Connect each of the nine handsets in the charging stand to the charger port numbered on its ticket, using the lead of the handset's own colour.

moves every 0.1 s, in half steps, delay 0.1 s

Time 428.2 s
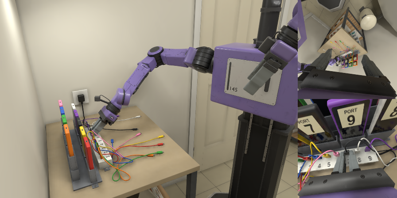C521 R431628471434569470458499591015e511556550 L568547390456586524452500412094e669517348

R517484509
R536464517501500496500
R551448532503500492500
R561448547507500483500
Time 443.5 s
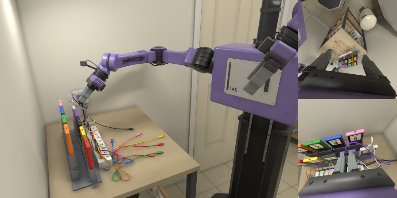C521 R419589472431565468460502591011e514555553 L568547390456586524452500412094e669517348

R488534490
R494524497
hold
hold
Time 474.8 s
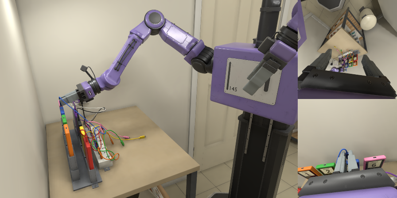C521 R408581455413528460458500591011e506510515 L567547390456586524452500412094e669517348

R502510498497500506500
R502512498
R502512500
R502512500
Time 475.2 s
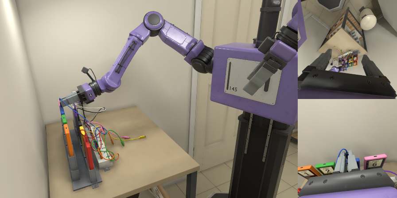C521 R408583455412525459458500591011e505512515 L567547390456586524452500412094e669517348

R500512500
R500514500
R500516500
R500520500
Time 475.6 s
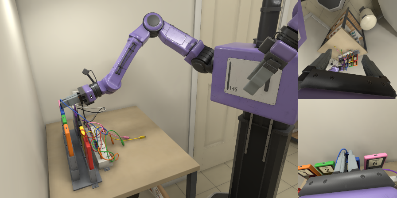C521 R408584455412524459458500591011e504513515 L568547390456586524452500412094e669517348

R500522500
R500526500
R500528500
R496504499500500498500
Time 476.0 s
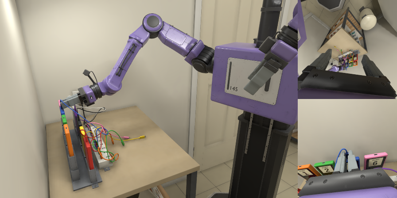C521 R409585455411523460458500591011e503514515 L568547390455586524452500412094e669517348

R496498499
hold
hold
R502496500500500500500
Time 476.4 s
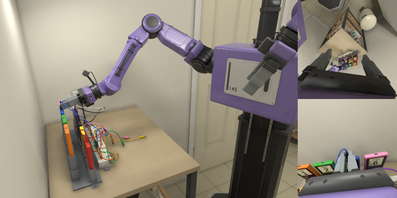C521 R408585454412524459458500591011e504514515 L567547390456586524452500412094e669517348

hold
hold
R502500500500500498500
R502502500
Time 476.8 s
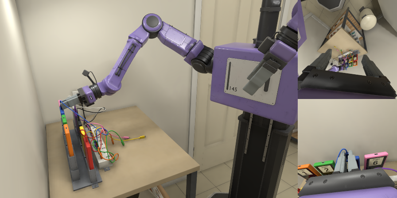C521 R408585454412524459458500591011e504514515 L567547390456586524452500412094e669517348

hold
hold
R500500500500498500510
R500500500500498500508
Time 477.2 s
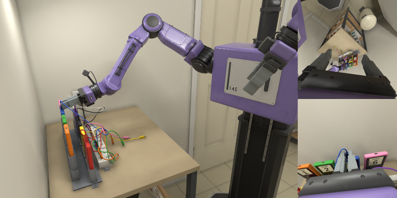C521 R408585455412525459458500591020e504514515 L568547390456586524452500412094e669517348

hold
R500500500500500500500
R509496504
R528484511
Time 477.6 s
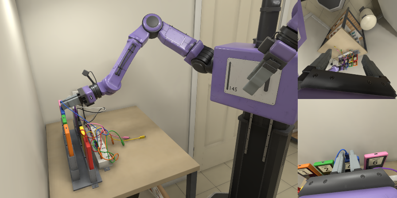C521 R409585455412525459458500591019e504514516 L567547390456586524452500412094e669517348

R549474521502500500500
R564472526510498500500e546446516
R572482527523496498500e551436497
R577500526543490498500e554428469
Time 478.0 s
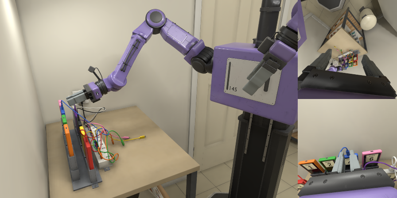C521 R418581458413527459457496590019e510506519 L568547390456586524452500412094e669517348

R579516524560486496500e559426445
R579528524568480494500e559428429
R581534525572476493500e560436423
R583536525573474491500
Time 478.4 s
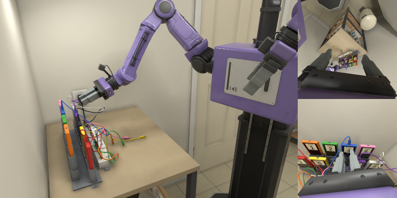C521 R430585462417542463448468579019e520495510 L567547390456586524452500412094e669517348

R583536525573470491500
R583536525571468490500
R583536525569464488500
R583538525567462488500
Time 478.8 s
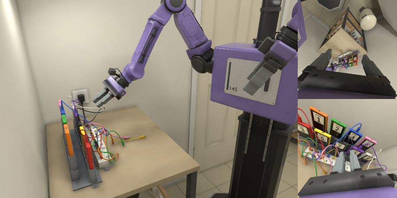C521 R444590466426560469434444551019e529488499 L568547390456586524452500412094e669517348

R582540521566458485504
R577544512562456485500
R571550501560454482500
R563558487558452482500
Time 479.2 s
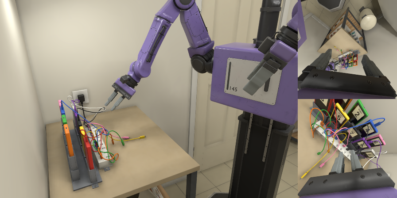C521 R457597469437574477422438512023e535486491 L568547390456586524452500412094e669517348

R557564478556448482500
R552568471555446479500
R550570468551446479500
R551570466547444476500
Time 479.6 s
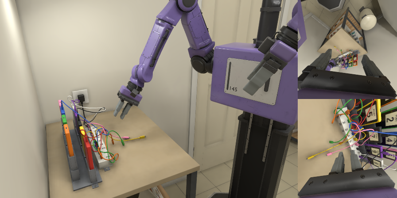C521 R465608464452586486419450470023e534488481 L568547390456586524452500412094e669517348

R551568466543442475500
R551566466541440473500
R550566468538440472500
R546564470536438472500e434538515
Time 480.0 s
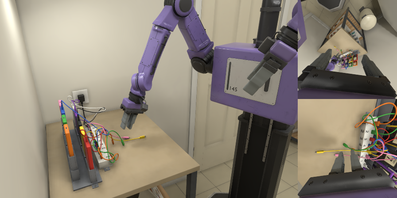C521 R474619459468595494429472435023e528493477 L568547390456586524452500412094e669517348

R537560474532438469500e425544531
R521552483530436469500e415550552
R503542494526436466500e413558566
R485534503522436465500e414566574
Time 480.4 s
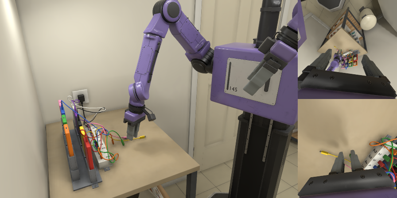C521 R478628456485599504455497411023e515501484 L568547390456586524452500412094e669517348

R478526510518444469500e427564566
R482516509512462478500
hold
hold
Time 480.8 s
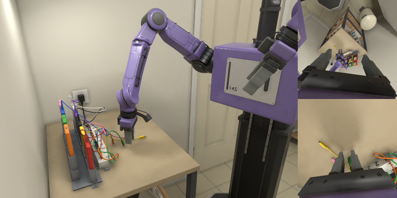C521 R475632457498599510479509403023e506509492 L567547390456586524452500412094e669517348

hold
hold
hold
R479512506493490503500
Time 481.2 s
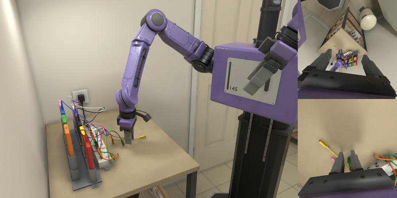C521 R475632457498599510480510403023e505509492 L568547390456586524452500412094e669517348

R461522511489480506500
R457524513491480506500
R468518508
R481508503498494502500
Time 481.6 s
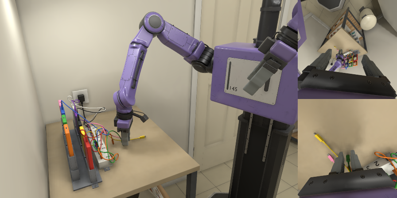C521 R470635458495600505489505401023e503512495 L567547390456586524452500412094e669517348

hold
hold
hold
R500500502500500500477
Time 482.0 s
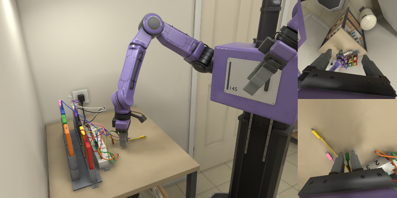C521 R469635458495600505490504401023e502513496 L568547390456586524452500412094e669517348

hold
R500500500
hold
R502498498
R513484498
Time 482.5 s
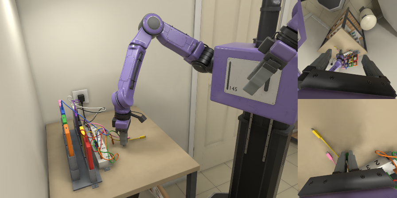C521 R469635458495600505490504401011e502513496 L568547390456586524452500412094e669517348

R523466496
R521438494497494504500
R510414492495486507500e539450542
R488392488494480509500e540452558
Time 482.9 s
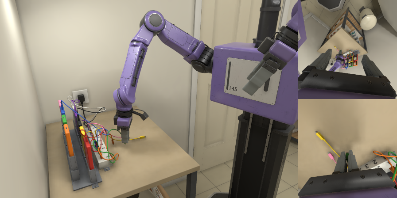C521 R471629458494600504491503400011e507507498 L567547390456586524452500412094e669517348

R466380486494478511500e537462564
R447374480496476511500e530472558
R431376475496476511500
R418382469496476511500
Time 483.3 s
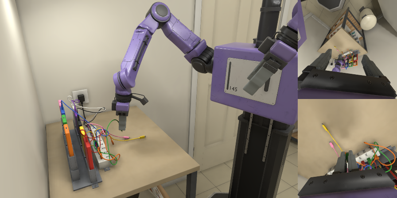C521 R466610455487599499504500400011e512501508 L568547390456586524452500412094e669517348

R407392465496476513500
R396402459496476513500
R388412456496478513500e476524486
R383416452495478515500e468530472
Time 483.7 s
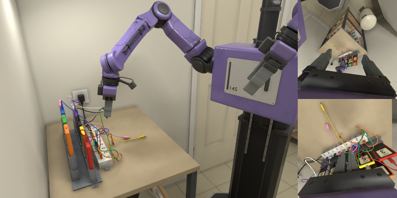C521 R451592449481598495517498402011e511503509 L568547390456586524452500412094e669517348

R381420450495478515500e466536463
R385428453495476515500
R392444454497478516500
R406472459497478518500
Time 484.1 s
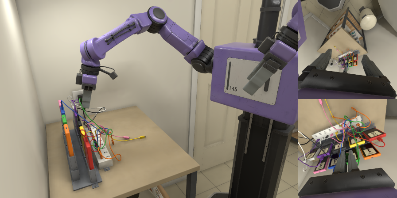C521 R432580441475596490530497405011e505509502 L568547390456586524452500412094e669517348

R423502466497478518500
R445528476498484514500
R466542484
R481536491499496506500
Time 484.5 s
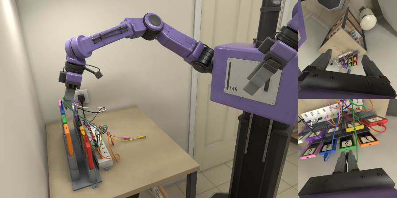C521 R420580436469594485540499408011e501515496 L567547390456586524452500412094e669517348

hold
hold
R500504500
hold
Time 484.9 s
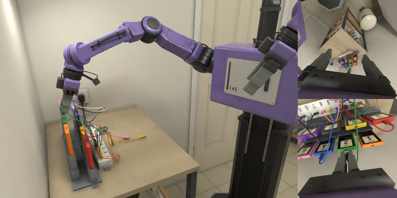C521 R418583435467593485541500409011e501516495 L568547390456586524452500412094e669517348

hold
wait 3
R502500500
R502504500
R502506500
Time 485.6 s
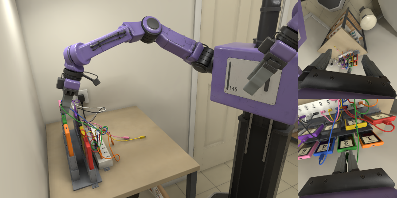C521 R418584435467593485541500409011e501516495 L568547390456586524452500412094e669517348

R500508500
R500510500
R500512500
R500514500500498500500
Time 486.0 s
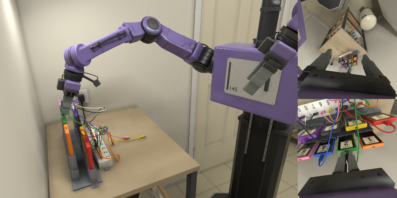C521 R418585435467593485541500409011e500517495 L568547390456586524452500412094e669517348

R500514500
R500516500
R500518500
R500522500
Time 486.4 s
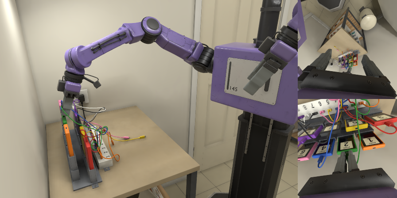C521 R419586435467593484542500409011e500517495 L568547390456586524452500412094e669517348

R500524500
R500526500
R500528500
R498528500
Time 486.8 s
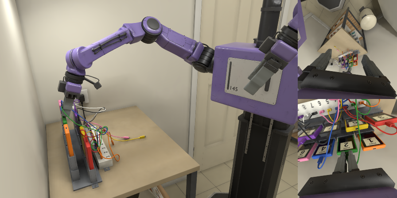C521 R419587435466593484542500409011e500517495 L568547390455586524452500412094e669517348

R500528500
R498504500500500498500
hold
hold
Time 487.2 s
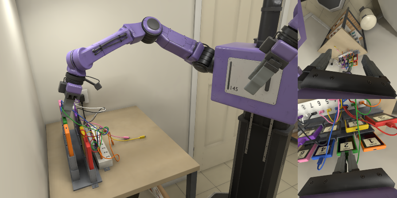C521 R419587435466593484542500409011e500517495 L568547390455586524452500412094e669517348

hold
hold
hold
R500504500502500498500
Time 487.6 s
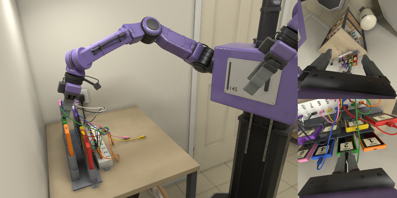C521 R418587435466593484542500409011e500517495 L568547390456586524452500412094e669517348

R500506500
hold
R500506500500500498500
hold
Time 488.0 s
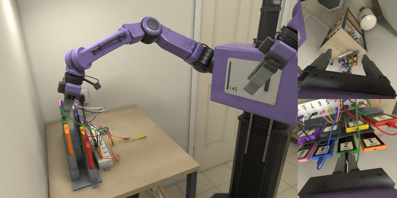C521 R419587435467593485542500409011e500517495 L568547390456586524452500412094e669517348

hold
hold
R500504500500500498510
R502500502500500498508
R515480507
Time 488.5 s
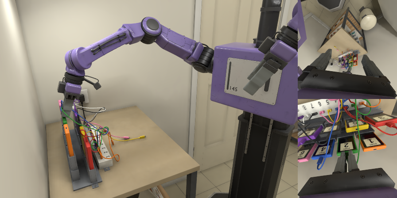C521 R419588435467593485542500409020e500517495 L568547390456586524452500412094e669517348

R534456516
R558452527503500494500
R580464539507502485500
R605492549512504468500
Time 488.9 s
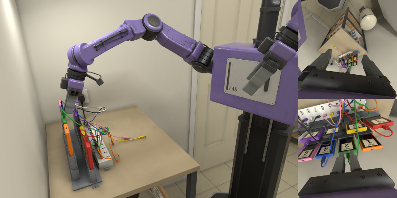C521 R424582438469594485542500409019e504511501 L568547390456586524452500412094e669517348

R623518561517504452500e517480544
R640536568522504443500e511490541
R649544574525504438500e508496536
R651550574526504436500e505500529
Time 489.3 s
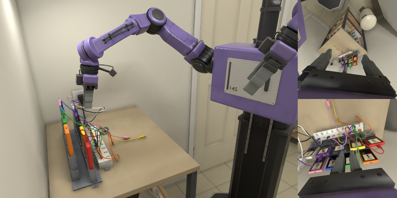C521 R444585447492599494540498408019e507508508 L567547390456586524452500412094e669517348

R647556573526504436503e498506520
R634570569526504436500e487518506
R618588566528504436500e474534489
R601608561528504436500e459554470
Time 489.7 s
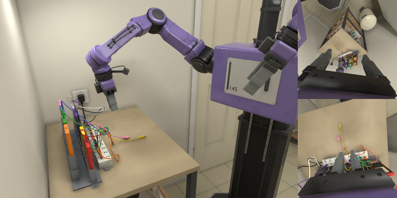C521 R467594459526596508537498407022e505510510 L568547390456586524452500412094e669517348

R587620556530504436500e451574459
R576626552529504438500e447590444
R568622549529504438500
R558612539527504440500
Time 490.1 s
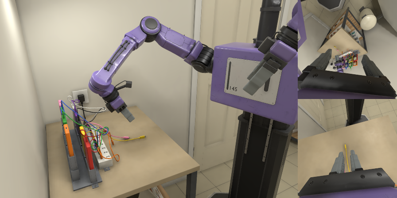C521 R481613468557579522535501406022e497523502 L568547390456586524452500412094e669517348

R545598530526504444500
R529568519519502461500
R517538509
R508514503503500492500
